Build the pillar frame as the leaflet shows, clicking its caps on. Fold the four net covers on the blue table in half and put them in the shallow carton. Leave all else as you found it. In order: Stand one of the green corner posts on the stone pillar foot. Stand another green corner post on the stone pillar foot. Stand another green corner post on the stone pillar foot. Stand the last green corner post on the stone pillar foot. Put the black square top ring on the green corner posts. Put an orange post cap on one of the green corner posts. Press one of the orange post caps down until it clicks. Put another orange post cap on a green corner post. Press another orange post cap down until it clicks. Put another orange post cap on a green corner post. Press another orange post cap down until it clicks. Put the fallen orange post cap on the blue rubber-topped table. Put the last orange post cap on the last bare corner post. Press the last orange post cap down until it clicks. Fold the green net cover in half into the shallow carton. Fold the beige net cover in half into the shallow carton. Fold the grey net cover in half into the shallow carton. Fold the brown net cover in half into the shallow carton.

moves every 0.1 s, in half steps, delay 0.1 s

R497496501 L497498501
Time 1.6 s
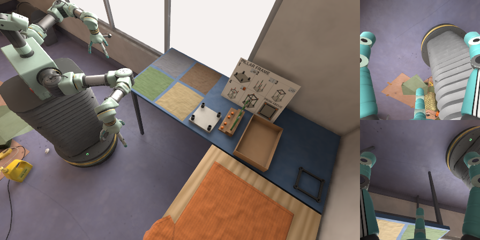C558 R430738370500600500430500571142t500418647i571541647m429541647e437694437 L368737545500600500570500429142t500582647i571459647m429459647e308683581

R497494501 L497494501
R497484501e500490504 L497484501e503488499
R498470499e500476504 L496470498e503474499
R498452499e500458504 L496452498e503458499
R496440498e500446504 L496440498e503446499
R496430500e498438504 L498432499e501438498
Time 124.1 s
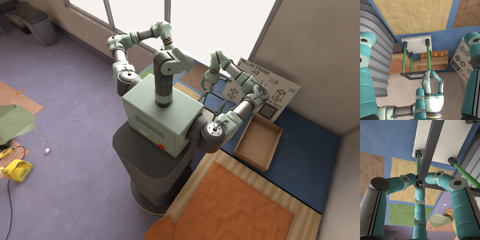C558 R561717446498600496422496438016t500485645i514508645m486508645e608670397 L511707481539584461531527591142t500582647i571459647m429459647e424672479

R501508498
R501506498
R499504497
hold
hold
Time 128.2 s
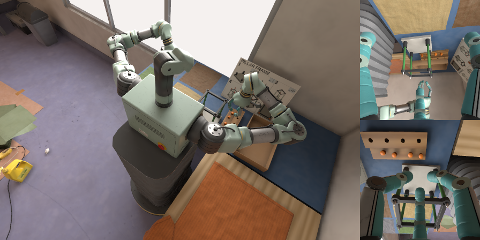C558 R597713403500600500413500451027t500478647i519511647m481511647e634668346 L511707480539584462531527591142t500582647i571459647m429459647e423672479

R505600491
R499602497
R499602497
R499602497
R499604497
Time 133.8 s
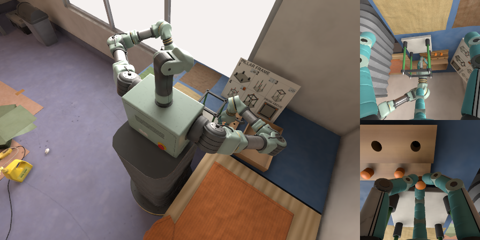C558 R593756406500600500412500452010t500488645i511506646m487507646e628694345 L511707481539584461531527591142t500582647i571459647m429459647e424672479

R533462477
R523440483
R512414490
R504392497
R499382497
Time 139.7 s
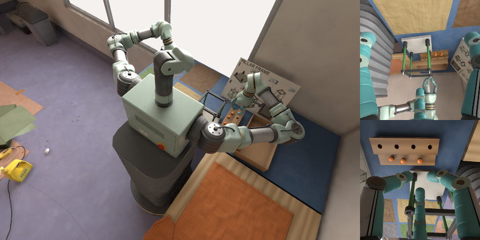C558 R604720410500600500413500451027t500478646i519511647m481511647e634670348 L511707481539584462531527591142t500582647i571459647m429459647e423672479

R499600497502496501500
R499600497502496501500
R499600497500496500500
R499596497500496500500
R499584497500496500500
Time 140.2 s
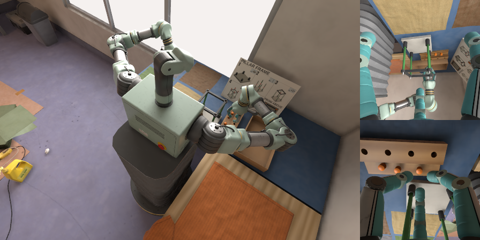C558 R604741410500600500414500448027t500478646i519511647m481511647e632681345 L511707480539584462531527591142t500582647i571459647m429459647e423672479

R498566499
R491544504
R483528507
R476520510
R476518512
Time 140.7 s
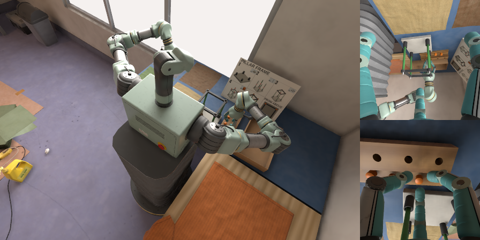C558 R603753411499600500415499447027t500478646i519511647m481511647e630689346 L511707480539584462531527591142t500582647i571459647m429459647e423672479

R475518514
R476516512
R483510507
hold
hold
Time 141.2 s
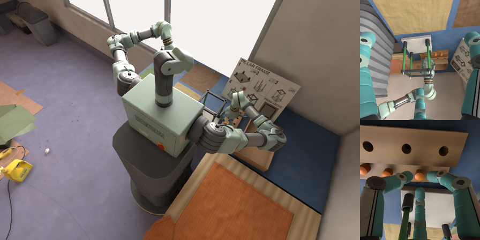C558 R598756414500600500415499447027t500478646i519511647m481511647e628692350 L511707481539584461531527591142t500582647i571459647m429459647e423672479

R498498499
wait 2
R501506498
R501514498501498498500
R501522498
R502524501
R502524501
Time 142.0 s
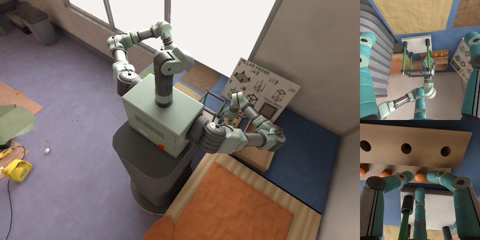C558 R598758414500600500416500446027t500478646i519511647m481511647e627693350 L511707481539584461531527591142t500582647i571459647m429459647e423672479

R500524500
hold
hold
R502502496
Ri503499500
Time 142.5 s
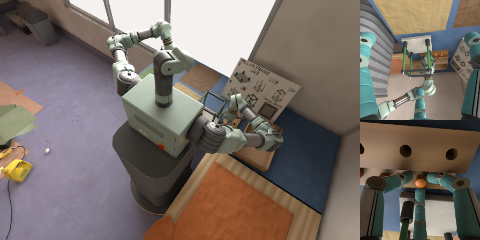C558 R598762415500600500416500446027t500478646i517512646m481511647e626696350 L511707481539584461531527591142t500582647i571459647m429459647e423672478

R502500496
Ri504498501
hold
Ri504499501m499500500
hold
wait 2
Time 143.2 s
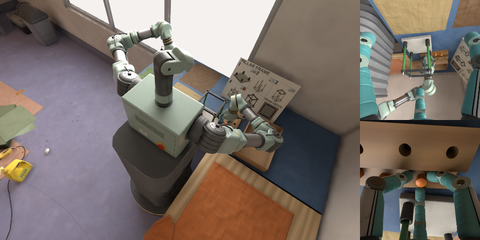C558 R599763414500600500416500446028t500478646i520511647m481511647e626696350 L511707481539584461531527591142t500582647i571459647m429459647e424672479

Rt500504500i496498500m504497500
hold
Rt500504500i495498500m505497500
Rt500504500i495498500m500500499
Rt500504500i495498500
Rt500501500i499500499m502499499
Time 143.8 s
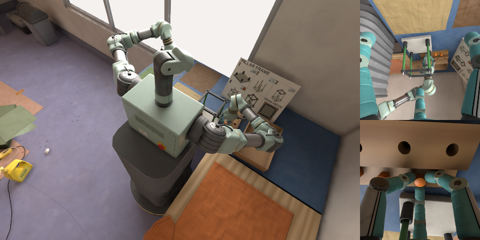C558 R598763414500600500416500446020t500483646i516509647m484509647e626696350 L511707481539584461531527591142t500582647i571459647m429459647e424672479

Rt500502498i496497497m507496497
Rt500503498i495496497m508495498
Rt500502499i497497499m504498499
Ri498498499
hold
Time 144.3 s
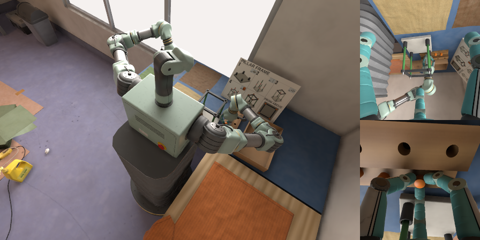C558 R599763414500600500416500446014t500484646i513508646m488507645e626696350 L511707481539584461531527591142t500582647i571459647m429459647e424672479

Rt500503499i498497499m502499499
hold
hold
R501490498
R501482498
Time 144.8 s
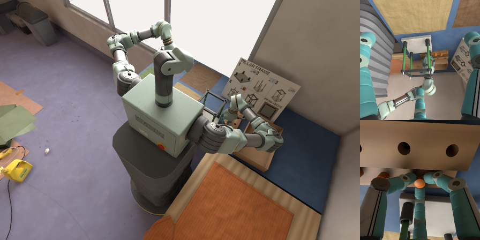C558 R599763414500600500416500446015t500484646i514508646m488507645e626696350 L511707481539584461531527591142t500582647i571459647m429459647e423672479

R501476498
R499474497
R499474497
R499476497
R499482497
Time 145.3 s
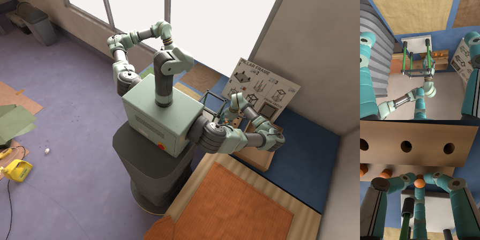C558 R599759414500600500416501446015t500484646i514508646m488507645e627694350 L511707481539584461531527591142t500582647i571459647m429459647e423672479

hold
hold
hold
hold
R511486492
R522474484
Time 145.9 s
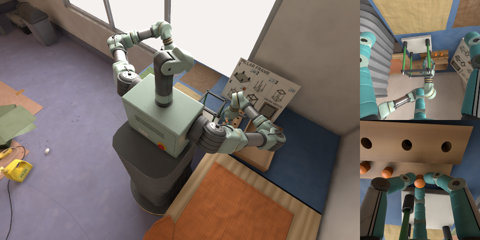C558 R599757414500600500416500446015t500484646i514508646m488507645e628693350 L511707481539584461531527591142t500582647i571459647m429459647e423672479

R532464478
R533458477
R526438482
R515412490
R505392496
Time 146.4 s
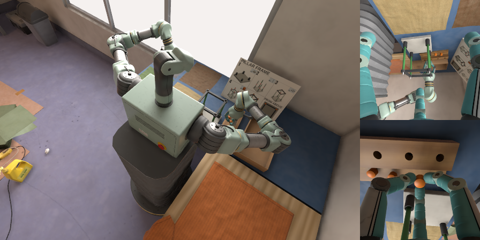C558 R604750411500600500416500446015t500484646i514508646m488507645e630688345 L511707480539584461531527591142t500582647i571459647m429459647e423672479

R498384499m502498499
R496382498
R496382498
R497382496
R496384498
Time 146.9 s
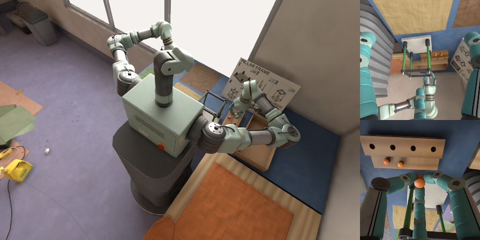C558 R605728411500600501416501446015t500484646i514508646m488507645e633675346 L511707481539584461531527591142t500582647i571459647m429459647e423672479

R491394504e500446525
R481410510
R468442505t500504498i498496498
R455472494m502497498
R436492480
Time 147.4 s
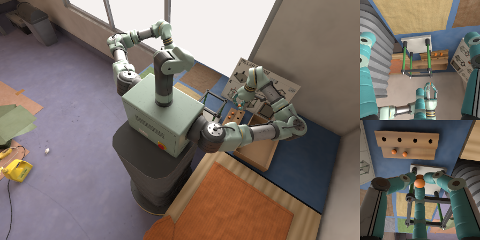C558 R602708412500600500416501446014t500484646i514507646m488507645e634664351 L511707480539584462531527591142t500582647i571459647m429459647e423672478

R421498469
R407502462
R401502461
R401502461i497497499
R403502462
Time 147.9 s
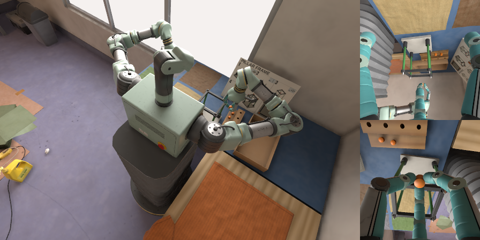C558 R587708407501600500416501446014t500484646i514507646m488506645e632666357 L511707480539584461531527591142t500582647i571459647m429459647e423672478

R417502465t500505498
R434500471i496497498m503498499
R460498481
Ri496496498
hold
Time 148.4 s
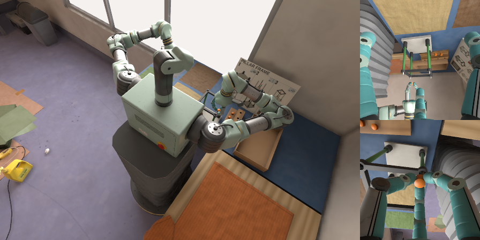C558 R570708401501600500416501446014t500484646i514507646m488506645e628669367 L511707481539584461531527591142t500582647i571459647m429459647e423672478

Rm503497498
hold
hold
hold
R499504497
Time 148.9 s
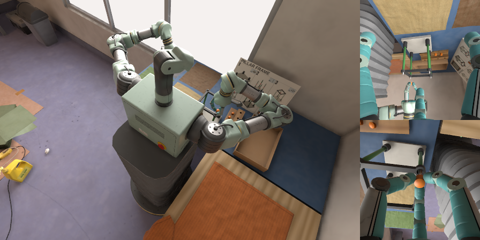C558 R570708401500600500416500446014t500484646i514507646m488506645e628670368 L511707481539584461531527591142t500582647i571459647m429459647e423672478

R498510499
R496514498
R496514498
R496514498
R498514499
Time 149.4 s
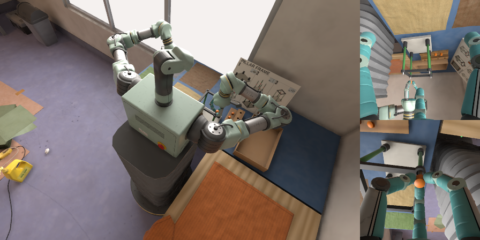C558 R569710401500600500416500446014t500484646i514507646m488506645e628671368 L511707481539584461531527591142t500582647i571459647m429459647e423672478

R498512499
R499508497
R499508497
R499508497
R499508497
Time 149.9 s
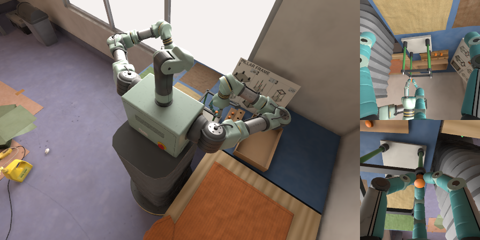C558 R569713401500600500416500446014t500484646i514507646m488506645e627673368 L511707481539584461531527591142t500582647i571459647m429459647e423672478

R499508497
R500506496
R502506496
hold
R501500498
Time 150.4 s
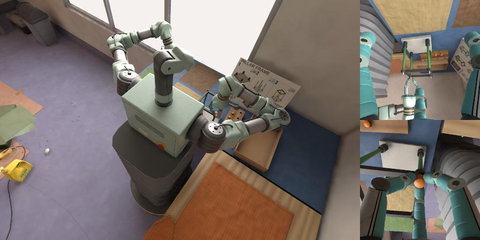C558 R569715401500600500416500446014t500484646i514507646m488506645e627674367 L511707481539584461531527591142t500582647i571459647m429459647e423672478

hold
R499498497
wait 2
R499500497
hold
R499502497
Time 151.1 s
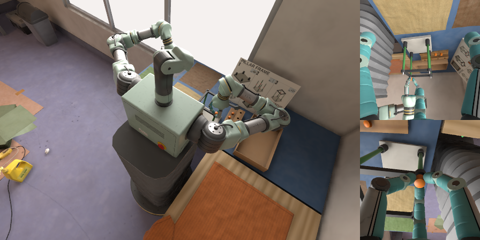C558 R569715401500600500416500446014t500484646i514507646m488506645e627674367 L511707481539584461531527591142t500582647i571459647m429459647e423672478

R499504497
hold
R499504497
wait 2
R502500496t500502499i498498499m501499500
R504496497t500499500i499500500m500500501
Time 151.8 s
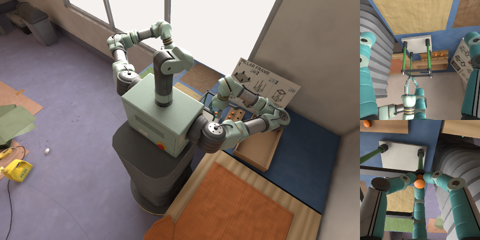C558 R569716401501600500416501446014t500484646i514506646m488506645e627675367 L511707481539584461531527591142t500582647i571459647m429459647e423672478

R504494497t500498500i501501500m499501500
Rt500497500i503501500m498501500
Ri503501500m498501499
hold
Ri502502500m498501500
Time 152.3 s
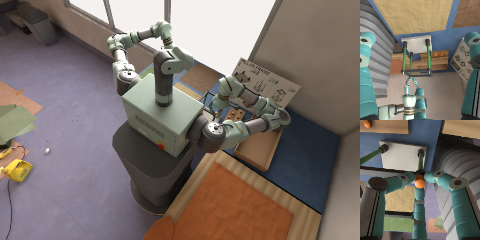C558 R570715401500600500416500446019t500481646i517508646m486507645e627674367 L511707481539584461531527591142t500582647i571459647m429459647e423672478

Rt500499500m497502501
Rm497502501
R501498498m497502501
Ri500501500m498502501
R502498496t500499501
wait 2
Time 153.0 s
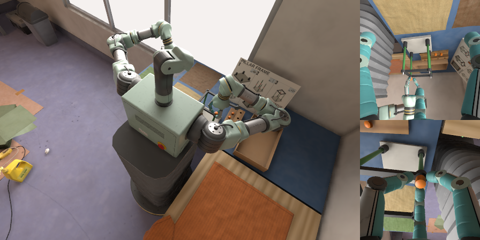C558 R570715401500600500416500446025t500479646i518510646m482510646e628674367 L511707481539584461531527591142t500582647i571459647m429459647e423672478

hold
R499488497
R499480497
R499470497
R499470497
R499476497
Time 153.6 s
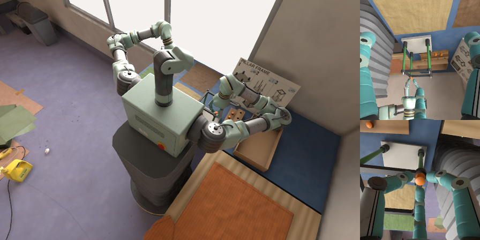C558 R570712401500600500416501446026t500479647i518510646m482510646e628673367 L511707481539584461531527591142t500582647i571459647m429459647e423672478

hold
hold
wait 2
Rt500506499i496498500m504498500
hold
Rt500505500i496498500
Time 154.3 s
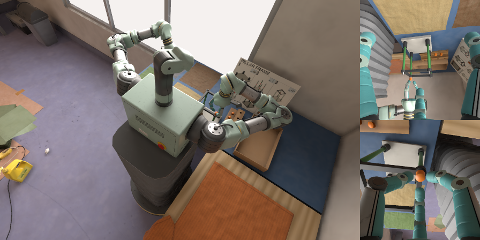C558 R570710401500600500416500446024t500480647i517510646m482510646e628671368 L511707481539584461531527591142t500582647i571459647m429459647e423672478

Rt500504500i496498500m504498500
Rt500504500i496498500m504498500
Rt500505500i496497500m504498500
Rt500504500i496497500m504498500
Rt500504500i496497500m504497500
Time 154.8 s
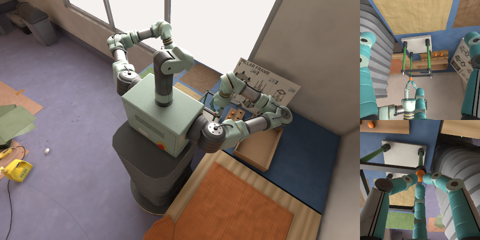C558 R570710401500600500416500446010t500488646i511507647m488507646e628671368 L511707481539584461531527591142t500582647i571459647m429459647e423672478

Rt500505500i495498500m504497500
Ri495498500m504497500
Rt500504500i495498500m504498500
Rt500503499i496497498m503498498
Rt500505497i494496496m506497496
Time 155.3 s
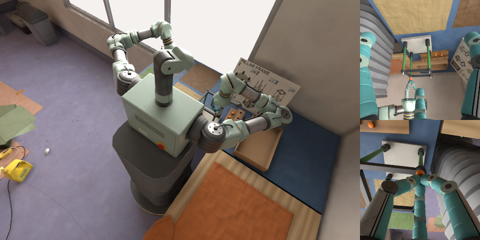C558 R570710401500600500416500446000t500493647i506504647m493504647e628671368 L511707481539584461531527591142t500582647i571459647m429459647e423672478

Rt500505497i493496496m506496496
Rt500505498
Ri494496497
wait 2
R501506498
R501512498
R501514498
R501512498t500507497i491494495m509495496
R501514498
R501516498
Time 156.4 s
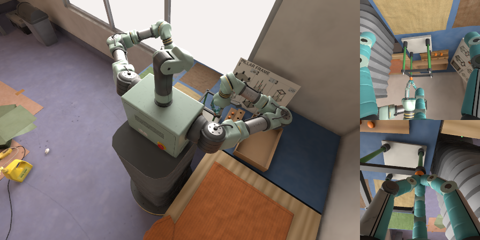C558 R570711401500600500416501446000t500493647i506504648m493504647e628671367 L511707480539584462531527591142t500582647i571459647m429459647e423672478

R501518498t500507496
R502520496
R502522496
R502524496
hold
R502524496
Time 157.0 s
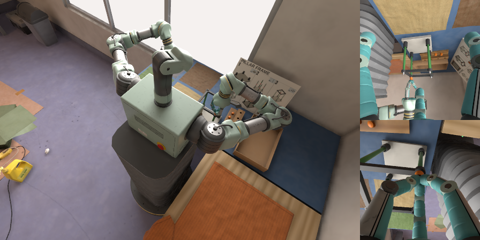C558 R570711401500600501416501446000t500493647i507503647m493503647e628672367 L511707480539584462531527591142t500582647i571459647m429459647e424672479

hold
hold
R502526496
R502528496
R502530496
R502532496
R503534495
R503536495
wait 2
R503528495
R501522494
R501514494
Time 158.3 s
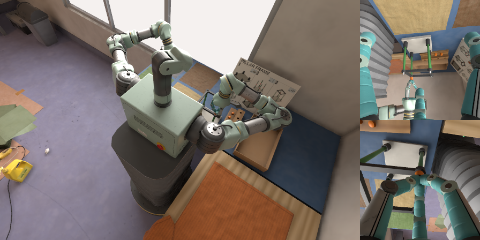C558 R570711401501600502416501446000t500493647i507503647m493503646e628672367 L511707480539584462531527591142t500582647i571459647m429459647e424672479

R501506494
R500500496
R500494496
R500494496
R500494496
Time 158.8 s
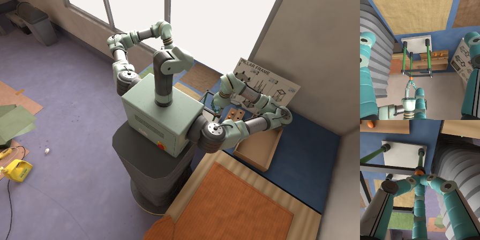C558 R570711401500600500416500446000t500493647i507503648m493503647e628671367 L511707481539584461531527591142t500582647i571459647m429459647e424672479

Rm509495495
Rt500509496i490494494m510495494
Ri489493493m511494494
R499498497t500510495i488493492m512493493
Rt500508496i490494493m510494494
Rt500499498i499499497m501499497
Rt500489499i509505499m491505499
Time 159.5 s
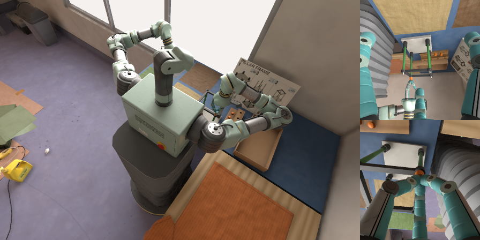C558 R570710401500600500416500446000t500494647i506504647m494504647e628671367 L511707481539584461531527591142t500582647i571459647m429459647e423672478

Rt500485500i512507500m487508500
Rm489507501
hold
hold
Rm499500500
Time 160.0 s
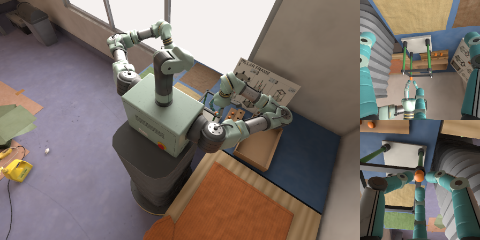C558 R570710401500600500416500446025t500479647i517510647m482511647e628671367 L511707481539584461531527591142t500582647i571459647m429459647e423672478

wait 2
R499508497
R499518497
R500526496e498526495
R502526496
R502518496
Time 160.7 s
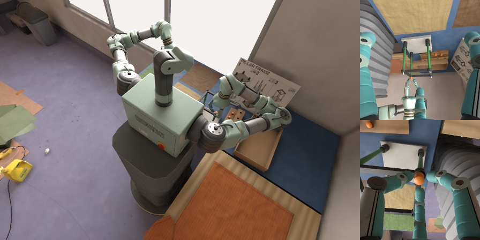C558 R570713401500600500416500446027t500478647i518511647m481511647e628672367 L511707481539584462531527591142t500582647i571459647m429459647e423672478

R501508498
hold
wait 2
Rt500506500i495497500m505497500
hold
Rt500506500i495497500
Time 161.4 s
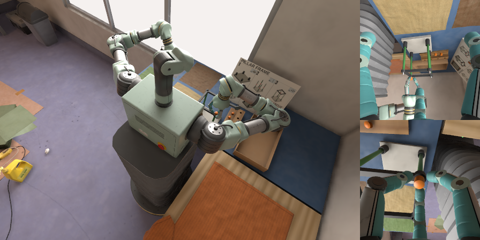C558 R570715401500600500416500446025t500479647i518510647m482510647e628675366 L511707481539584461531527591142t500582647i571459647m429459647e424672479

Rt500502499i498499499m502499499
Rt500505498i494497497m505497497
hold
Rt500503498i496498498m504498498
R499498497t500503498i496497498m504497498
hold
Rt500503499
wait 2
R499496497
R499494497
hold
R499492497
hold
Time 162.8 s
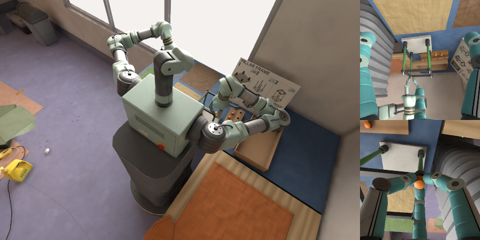C558 R570715401500600500416500446014t500484646i512507646m486508646e628675367 L511707481539584461531527591142t500582647i571459647m429459647e424672479

Rt500505498i495497498m505497498
Ri494497497m506497497
hold
Rt500505498m507496497
Ri494496497
Rt500502499i497498499m503498499
Rt500499500i499500500m499500500
Rt500498500i501501500m498501500
Rt500497500i502501500m497501500
Rt500496500i504502500m497502500
